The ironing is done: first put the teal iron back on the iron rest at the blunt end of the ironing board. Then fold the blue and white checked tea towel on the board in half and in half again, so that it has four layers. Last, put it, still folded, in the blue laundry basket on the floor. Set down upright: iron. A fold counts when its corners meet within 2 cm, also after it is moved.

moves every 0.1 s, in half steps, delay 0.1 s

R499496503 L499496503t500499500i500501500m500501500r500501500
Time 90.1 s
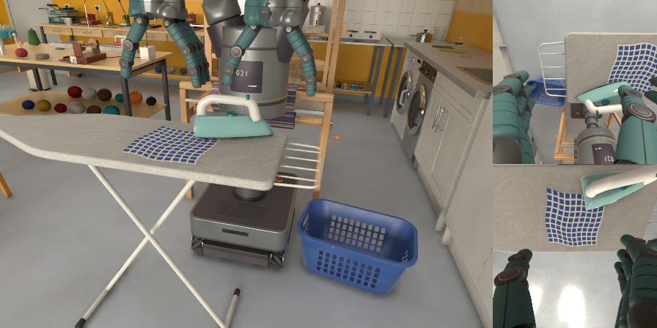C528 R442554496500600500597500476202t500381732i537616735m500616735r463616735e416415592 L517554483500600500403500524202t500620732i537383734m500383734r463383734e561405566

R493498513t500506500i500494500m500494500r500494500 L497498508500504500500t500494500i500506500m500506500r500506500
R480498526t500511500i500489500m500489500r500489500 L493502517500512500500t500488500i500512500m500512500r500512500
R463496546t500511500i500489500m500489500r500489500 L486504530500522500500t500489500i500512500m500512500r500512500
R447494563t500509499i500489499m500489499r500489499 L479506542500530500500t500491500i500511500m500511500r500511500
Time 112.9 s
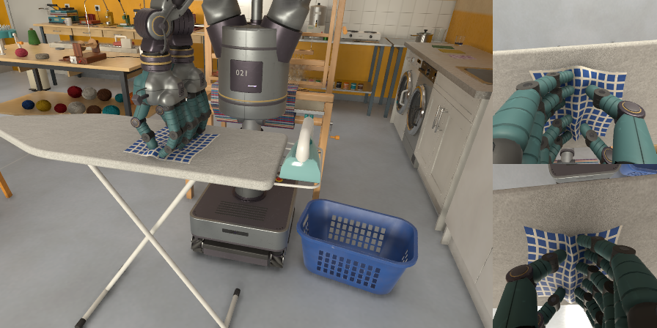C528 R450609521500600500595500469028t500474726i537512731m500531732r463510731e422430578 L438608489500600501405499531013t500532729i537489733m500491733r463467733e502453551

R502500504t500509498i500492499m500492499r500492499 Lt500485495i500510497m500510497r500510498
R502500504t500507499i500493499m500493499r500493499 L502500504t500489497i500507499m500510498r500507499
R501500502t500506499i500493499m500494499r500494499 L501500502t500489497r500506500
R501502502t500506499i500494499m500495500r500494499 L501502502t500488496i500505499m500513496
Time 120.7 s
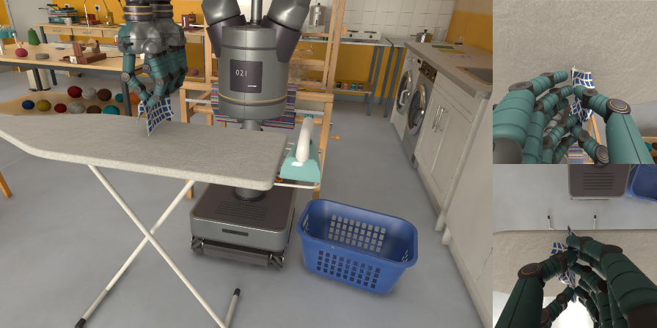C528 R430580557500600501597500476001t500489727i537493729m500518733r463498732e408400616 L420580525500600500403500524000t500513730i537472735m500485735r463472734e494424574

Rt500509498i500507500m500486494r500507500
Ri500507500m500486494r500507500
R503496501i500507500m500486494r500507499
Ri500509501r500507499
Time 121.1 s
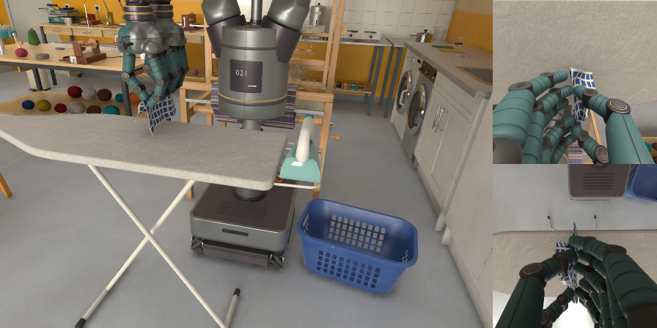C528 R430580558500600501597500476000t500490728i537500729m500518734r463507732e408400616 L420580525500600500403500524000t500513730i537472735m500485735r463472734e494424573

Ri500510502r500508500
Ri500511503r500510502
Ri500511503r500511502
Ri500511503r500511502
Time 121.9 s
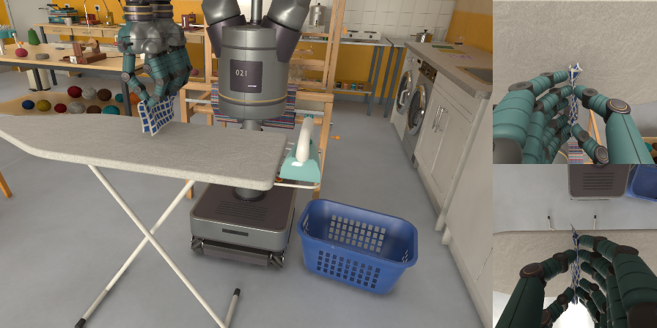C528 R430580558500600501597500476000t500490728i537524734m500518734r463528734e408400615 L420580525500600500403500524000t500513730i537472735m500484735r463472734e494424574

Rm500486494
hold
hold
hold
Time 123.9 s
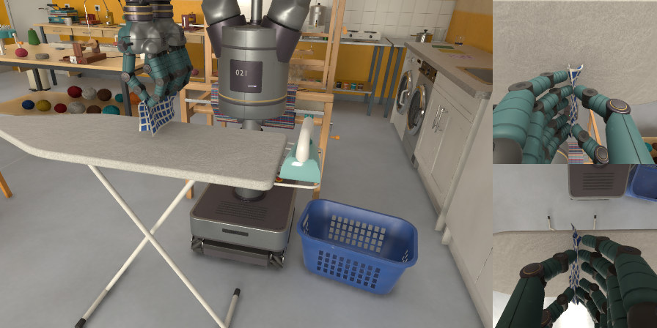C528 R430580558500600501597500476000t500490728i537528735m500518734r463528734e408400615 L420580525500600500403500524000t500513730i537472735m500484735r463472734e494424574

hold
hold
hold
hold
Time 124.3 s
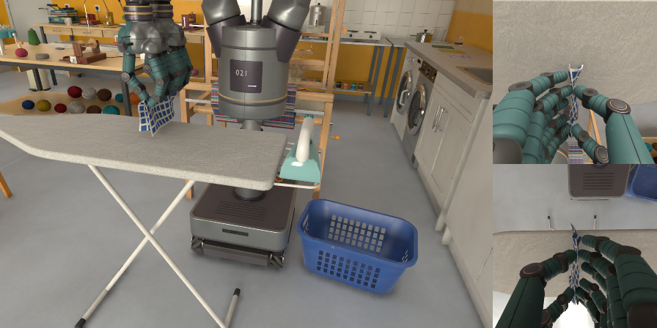C528 R430580558500600501597500476000t500490728i537528735m500518734r463528734e408400615 L420580525500600500403500524000t500513730i537472735m500484735r463472734e494424574

hold
hold
R506516499 L506514499
R512534496 L513534495
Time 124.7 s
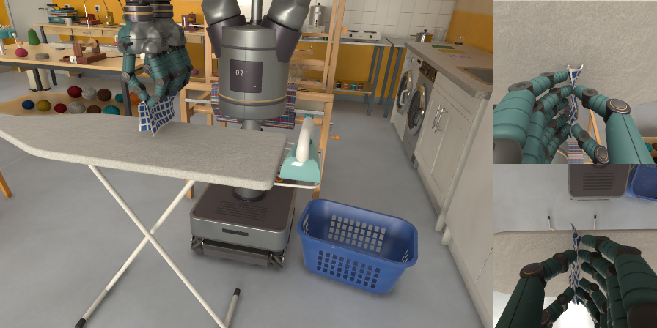C528 R430580558500600501597500476000t500490728i537528735m500518734r463528734e408400615 L420580525500600500403500524000t500513730i537472735m500484735r463472734e494424574

R521548493499500503500 L521550493501500502500
R529546490 L527548491500500504500
R537542492500498504500 L535540493501500506500
R539538493501498506500 L541538492501500506500
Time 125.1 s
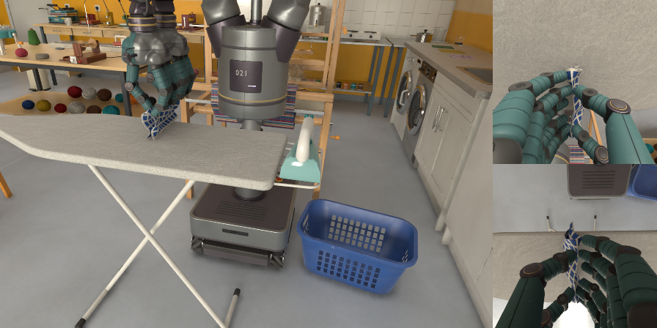C528 R433588556500600501597500476000t500490728i537528735m500518734r463528734e410405607 L423589523500600501403499524000t500513730i537472735m500484735r463472734e494428571

R543538491500500509500 L544536493502500508500e532516466
R545538491500500509500 L543536491502498508500e535516464
R547536491500500509500 L546534492502500508500e535516464
R548532493501500506500 L547532491501500506500e534516466
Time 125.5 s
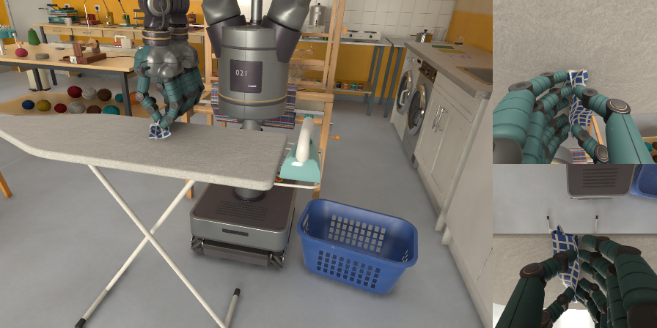C528 R441598554495600502597506476000t500490728i537528735m500518734r463528734e424411592 L431598521494600502403494524000t500513730i537472735m500484735r463472734e501430563

R548530493501500506500 L549530490501500506500e535516468
R547528491 L547528491e535518468
R545522491499498503500 L545522491e529516474
R538516491 L537518492501500502500e521514480
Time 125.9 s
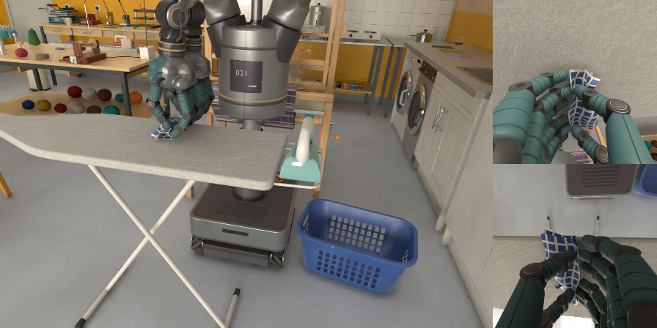C528 R449604552491600504597510476000t500490728i537528735m500518734r463528734e433415585 L439604519491600502403491524000t500513730i537472735m500484735r463472734e507432559

R525508496 L523508497e511510487
Le505508493
L501496502
hold
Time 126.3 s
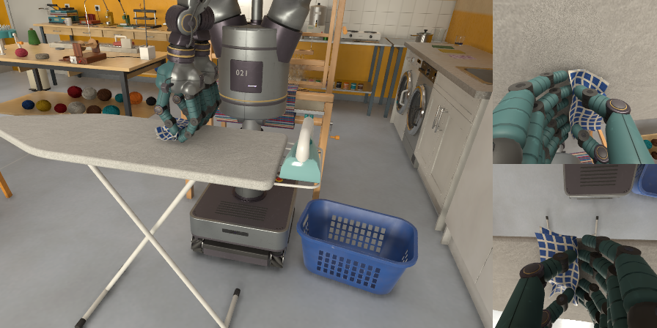C528 R454607551490599503597511476000t500490728i537528735m500518734r463528734e438417581 L444607518490599503404489524000t500512730i537471735m500484735r463472734e510432557

hold
hold
hold
hold
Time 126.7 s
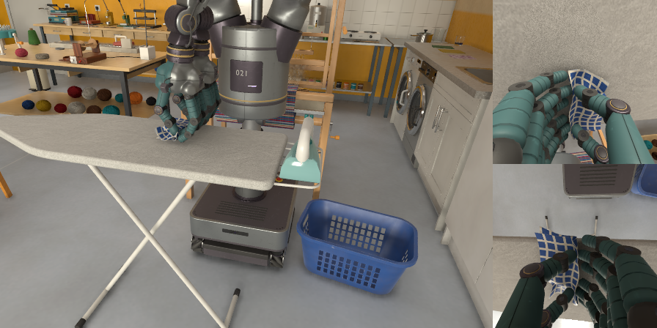C528 R454607551491600503597510476000t500490728i537528735m500518734r463528734e438417582 L444607518490599503403490524000t500512730i537471735m500484735r463472734e510433557

hold
Rt500489503i500494500m500504501r500494501 Lt500508501i500508500m500494499r500507500
Rt500477504i500497500m500509500r500497500 Lt500519503i500503500m500488499r500503500
R499498503t500475505m500510501r500498500 Lt500522503i500502500m500487499
Rt500487502m500506500 Lt500512502m500493501
Rt500498500m500501500 Lt500502500m500499501
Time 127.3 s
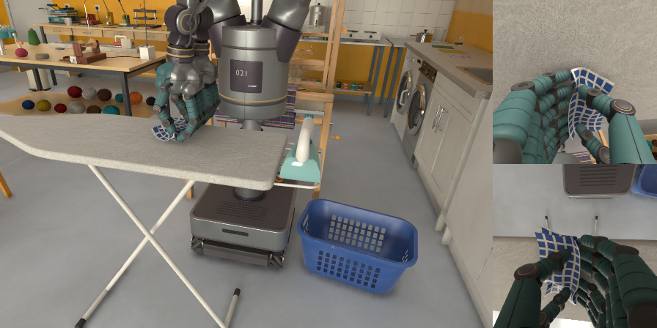C528 R454607551491600503597510476024t500473732i537525735m500525734r463525734e437417582 L444607518490599503403490524023t500526732i537475735m500475734r463475735e510433557

Rt500503499m500499500 L501498502t500499500i500501500m500498501
Lt500495498i500503499m500501499r500502499
Rt500502500 Lt500492498i500505499m500503499r500505499
Lt500492498
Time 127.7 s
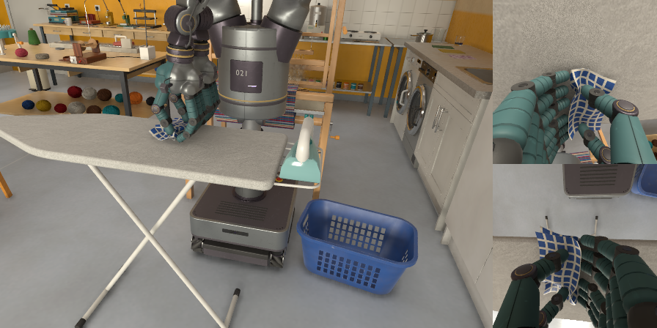C528 R454607551491600503597510476026t500471732i537525735m500526735r463525735e437417582 L444607518490599503404490524024t500527731i537477734m500474734r463477734e509433557

Li500503499
Lt500498500
R505490502t500496500i500505500m500504500r500505500 L503490501499500498500t500501500i500500501
R509472500498500496500t500490500i500511500m500510500r500510500 L509472500498500496500t500508501i500492501m500494501r500492501
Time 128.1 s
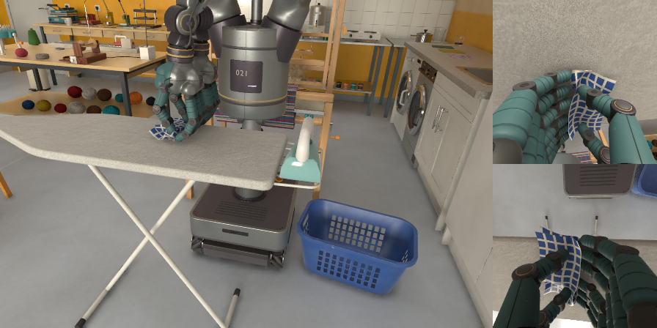C528 R454607551491600503597510476027t500471732i537526735m500526735r463526735e437417582 L444607518491600503403490524018t500522730i537480734m500476734r463480733e509433557

R512454498498500492500t500485500i500515500m500515500r500515500 L513452500496500493500t500518502i500482501m500485501r500482501
R517438498496500488500t500486500i500513500m500513500r500513500 L520436499496500488500t500521502i500479501m500482501r500479501
R518436500498500488500t500491500 L518436500498500488500t500516501i500485500
R514446497497500490500 L514446497498500488500
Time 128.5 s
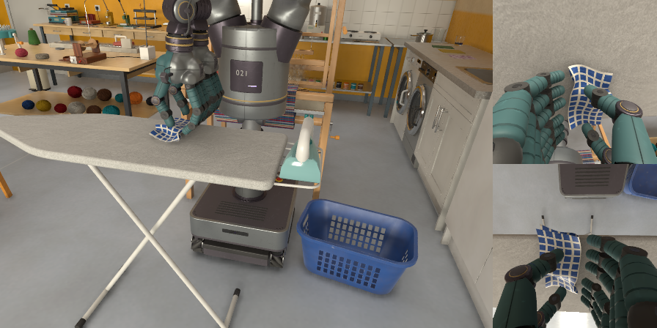C528 R457598550496600501597504476055t500457732i537540735m500541735r463541735e432412588 L447598518495600501403495524050t500539732i537462735m500461735r463462735e509427561

R510464497499502494500 L512464496
R508482498500502496500 L505480497500500496500
hold
hold
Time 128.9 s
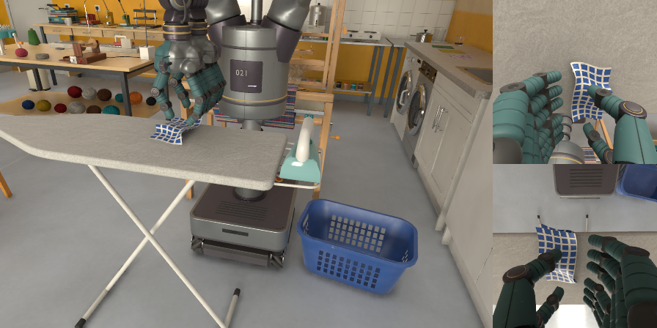C528 R459592550500600500597500476059t500455732i537542735m500542735r463543735e426408594 L449592517500600500403500524059t500545732i537458734m500457735r463457735e508422565

hold
hold
hold
L504498503
L505498502
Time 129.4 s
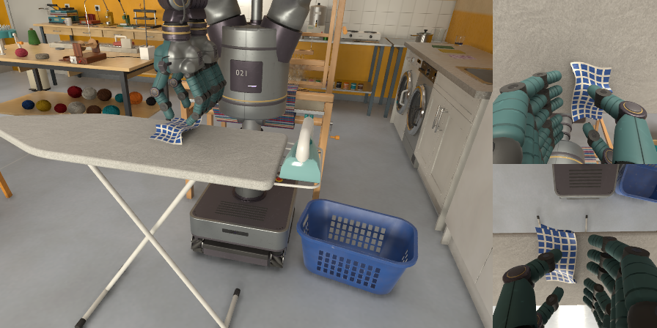C528 R459592550500600500597500476059t500455732i537542735m500542735r463543735e425408594 L448592517500600500403500524059t500545732i537458734m500457735r463457735e507422565

hold
hold
hold
R496504502499500494500 L496504502497500495500
R491514500496500488500 L491512500496500488500e456528507
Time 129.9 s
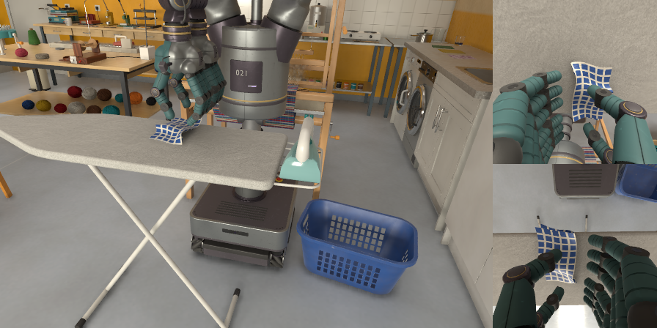C528 R459592550500600500597500476059t500455732i537542735m500542735r463543735e425408594 L449592517500600500403500524059t500545732i537458734m500457735r463457735e508422565

R480524501495500482500 L482524500495500482500e434544512
R480530501494500480500 L480530497493500479500e424552514
R482534500495500482500 L484534499495500482500e430552513
R489534501495500487500 L489532501495500487500e446546510
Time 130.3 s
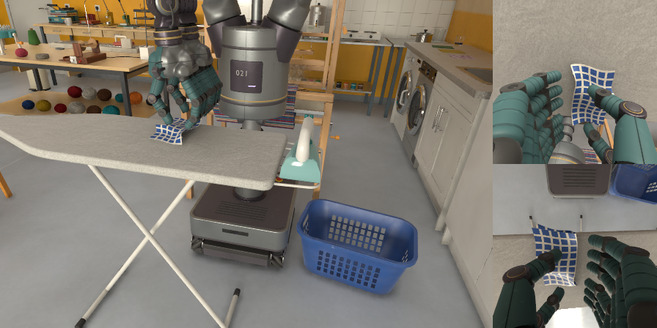C528 R456597549512599498596488476060t500455732i537542735m500543735r463543735e412414595 L446597516512599498404512524060t500545732i537457734m500457735r463457735e494431568

R496532502498500492500 L500532500
R501528502498500496500 L501530502496500497500
R503526501 L503526501
R502524504 L501522502
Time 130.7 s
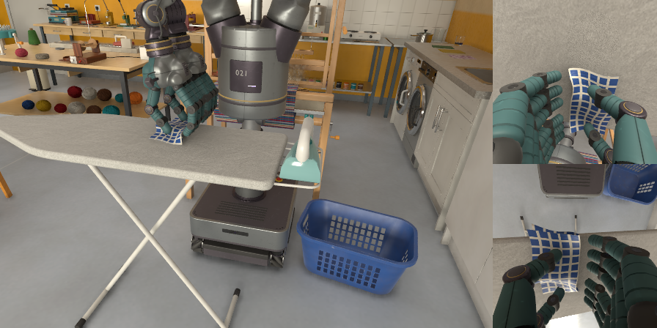C528 R455604549517598497596483476060t500455732i537542735m500543735r463543735e408420592 L445604516517598497404518523060t500545732i537457734m500457735r463457735e488437569

R502512504 L501512502
hold
hold
Lt500504501
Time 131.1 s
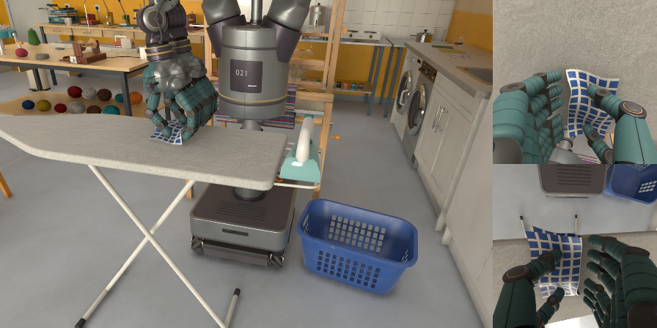C528 R454606549516599496596483476058t500456731i537542735m500543735r463543735e409421591 L444606516516599496404517523057t500543731i537457734m500457735r463457735e488437568

hold
R506502503t500498501 L509502500
R513502507 L515502499t500505501
R519502511 L521502496t500505501
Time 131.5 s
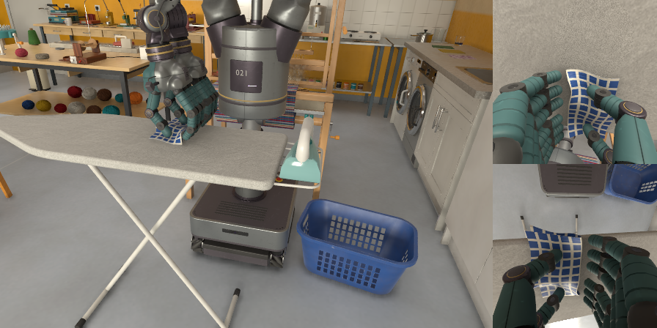C528 R455606549516599496596484476059t500455732i537542735m500542735r463543735e410420591 L445606516516599496404516523059t500544731i537457734m500457735r463457735e489437568

R525504514 L523504497
R523504513 L521504498
L517504498
Lt500498500
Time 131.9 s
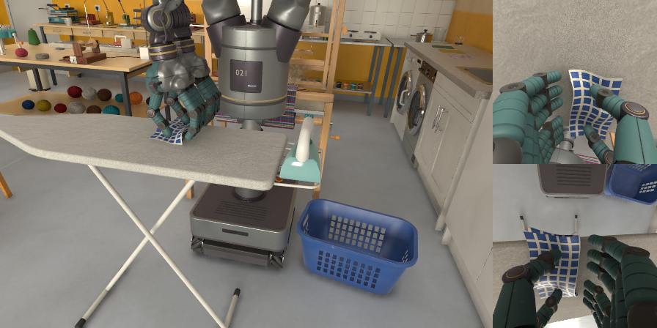C528 R457606550515599496596484477061t500453732i537542735m500543735r463543735e414419590 L447606516515599496404515524064t500550732i537457734m500457735r463457735e490436568

Lt500496500
Rt500501500
Lt500495500
Rt500502500 Lt500495500
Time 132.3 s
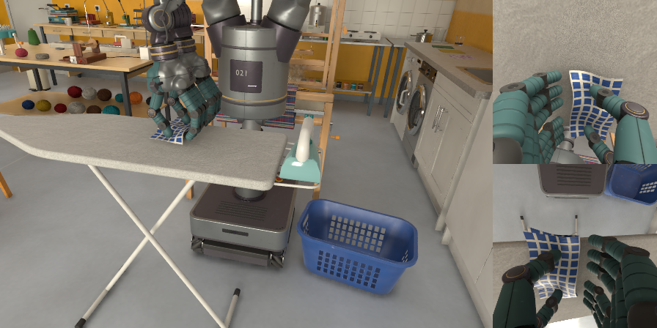C528 R457606550515599496596484477061t500453732i537542735m500542735r463543735e415419589 L447606515515599496404515523063t500549732i537457734m500457735r463457735e491436567

Lt500495500
L510504502t500495500
R507504505 Lt500495500
Rt500503500
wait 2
R507502505 L510502502
Lt500497499
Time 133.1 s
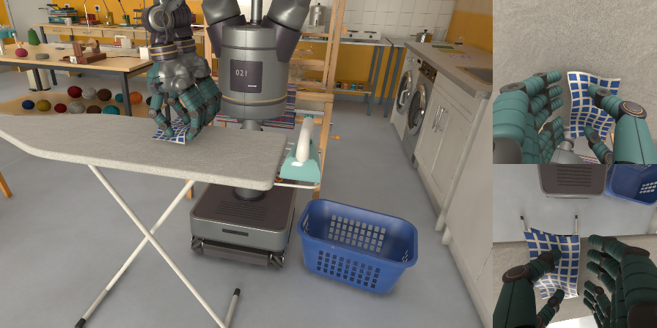C528 R457606551515599496596484477060t500454732i537542735m500542735r463543735e415419589 L447606515515599496404516523059t500545732i537457734m500457735r463457735e490436568

R506500503t500503500 L510500502
R506498503 L507498501t500498499
Lt500499500
hold
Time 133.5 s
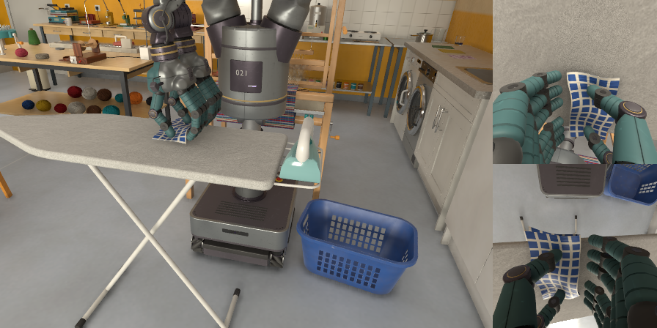C528 R458606551516599496596484477059t500455732i537542735m500543735r463543735e414419590 L448606515516599496404516523058t500543731i537457734m500457735r463457735e490436568

Rt500501499 Lt500501500
hold
Lt500501500
Rt500499500 L504498503t500501501
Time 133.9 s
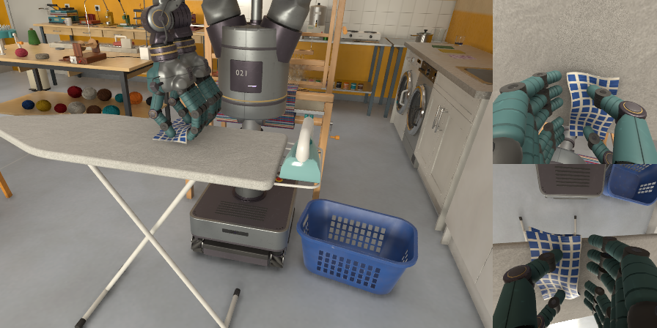C528 R458606551517599496596483477058t500457731i537542735m500543735r463543735e413419590 L448606515517599496404517523058t500544731i537457734m500457735r463457735e490436568

Lt500502501
hold
Rt500498501
Lt500502500
R503488501501500502500 L504490503501500502500t500503500
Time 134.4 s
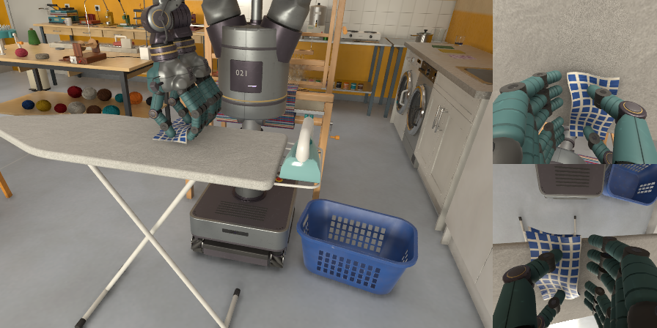C528 R458606551517599496596483477058t500456732i537542735m500543735r463543735e413419590 L448606515517599496404517523058t500544732i537457734m500457735r463457735e490436568

R504474503502500508500 L504474503502500508500
R505454502503500514500 L505454502503500514500
R509440500504500521500 L509440500506500520500t500500501
R509440500507500521500 L509440500506500520500t500499500
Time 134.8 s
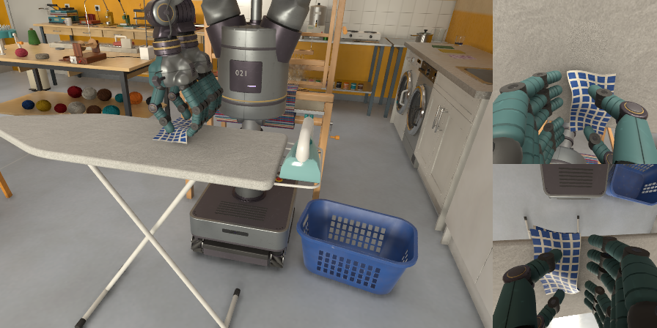C528 R458599551509600498597491476059t500455732i537542735m500542735r463543735e420412592 L448599515508600497403509523061t500546732i537457734m500457735r463457735e498429567

R506452499505500518500 L506452499506500517500
R503470501504500512500 L501470502504500512500
L498484501
L501494502
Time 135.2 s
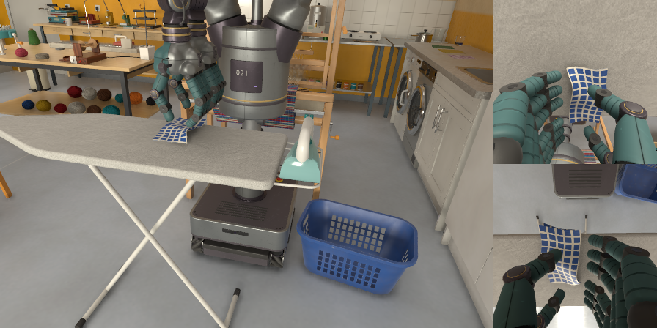C528 R458592551500600500597500476059t500455732i537542735m500543735r463543735e426407594 L449593515500600499403500524060t500546732i537457734m500457735r463457735e506423565

hold
R503496501
R501494502 L501496502500502500500
R485486506 L500494504500508500500
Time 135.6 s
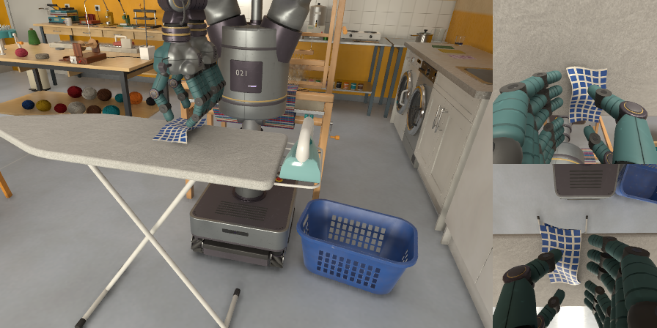C528 R458592551500600500597500476059t500455732i537542735m500543735r463543735e427407594 L448593515500600500403500524060t500545732i537457734m500457735r463457735e507423565

R463474512 L498492510500514500500
R435458518 L495488516500520500500
R417446523 L490486521500528500500e510502493
R404442523 L490484523500532500500e511504490
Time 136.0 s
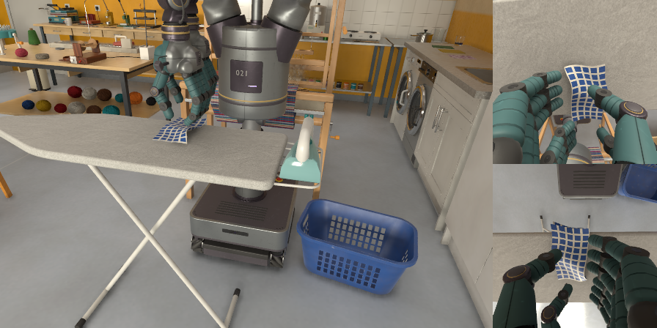C528 R449587553500600500597500476059t500455732i537542735m500543735r463543735e422404600 L448591517500600500406500534060t500545732i537457734m500457735r463457735e508422565

R397444524 L490484523502534499500
R395452518 L490484521502534499500
R391458516 L490484521500534500500
R387464513 L490484521501534502500
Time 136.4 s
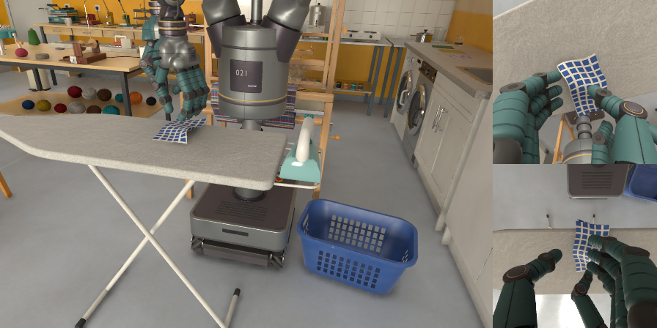C528 R429577557501600500597499477059t500455732i537542735m500543735r463543735e409399617 L445589521501600500417501556060t500545732i537457734m500457735r463457735e510421565

R384466510 L491482522501534502500
R384468510 L491484522503534501500
R384470506 L493486526502536499500
R385470508 L491486527500538500500
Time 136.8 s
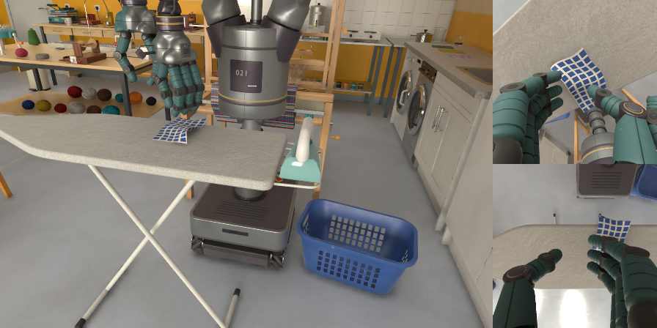C528 R406570559501600500597499477059t500455732i537542735m500543735r463543735e400397629 L443586525500600500433500574060t500545732i537457734m500457735r463457735e511420565

R386470509 L490482523500536500500
R386468509 L490482523500534500500
R386468509 L491484522501534502500
R393470510 L492486520503532501500
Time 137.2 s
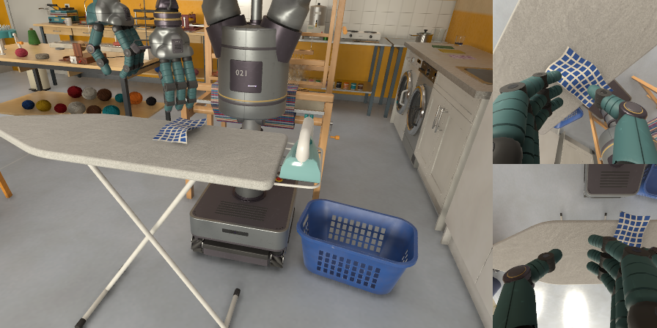C528 R383565560502600500597498477059t500455732i537542735m500543735r463543735e394398637 L440583530500600499454501589060t500545732i537457734m500457735r463457735e512418566

R404474509 L493486517502526499500e509510486
R428480508 L496488513502520499500e505510488
R451486505 L497492511500514500500
R477490503 L500494504
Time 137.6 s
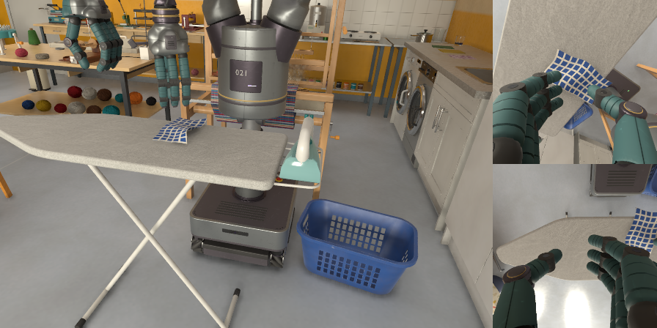C528 R365561562502600500597498476059t500455732i537542735m500543735r463543735e390399641 L438581533501600500470501595060t500545732i537457734m500457735r463457735e514418565

L502496504
hold
hold
hold
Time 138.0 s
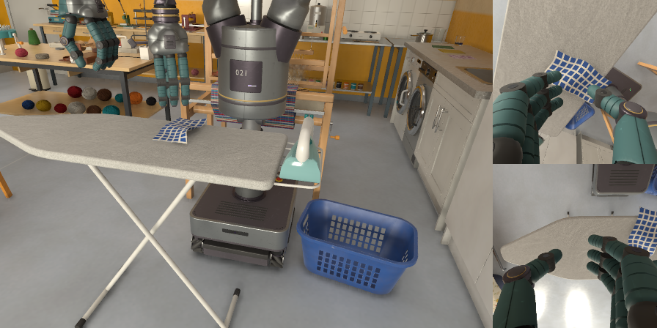C528 R363560562501600500597499476059t500455732i537542735m500543735r463543735e390400642 L438581533500600499472501596060t500545732i537457734m500457735r463457735e514418565

L501496502503546501500
L502496504502592499500
L504498500500616500500
L504498503500616500500e536538457
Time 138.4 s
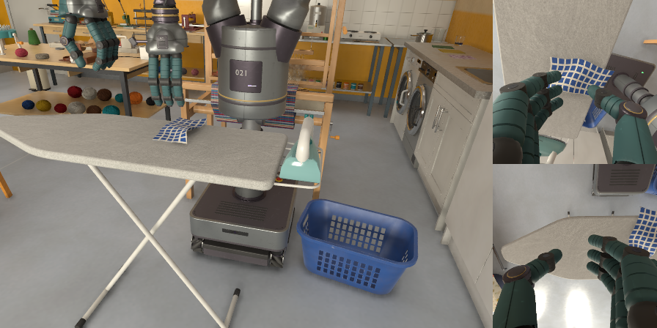C528 R363560562501600500597499476059t500455732i537542735m500543735r463543735e390399642 L438581533501600500512500599060t500545732i537457734m500457735r463457735e517420562

R502496504 L504498503503614501500
L503496501503614501500
L503498501502612499500
L503498501500610500500
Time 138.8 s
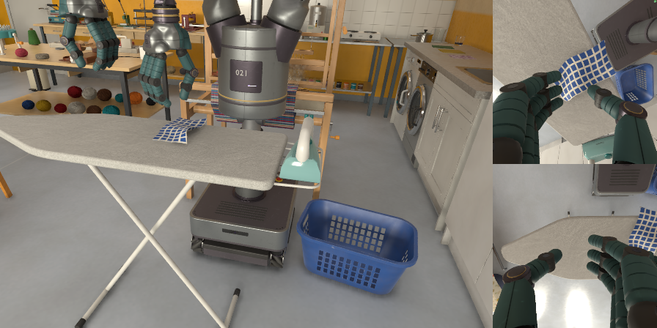C528 R363560562501600500597499476059t500455732i537542735m500543735r463543735e390399642 L438581533500600500586500551060t500545732i537457734m500457735r463457735e526427553

L501498502500610500500
L503498501500610500500e525542469
L502498504500608500500
L504498503500606500500
